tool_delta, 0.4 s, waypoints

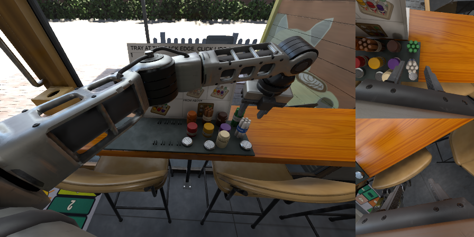R 510 229 159, 0 100 0, 96 0 -30, 70. L 251 292 339, 6 97 25, 98 0 -21, 52. Base. Head 17 43. Camera 413, 0 68 73, 100 0 0

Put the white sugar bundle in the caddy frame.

R500500500 L485495536 B500500500 E499500
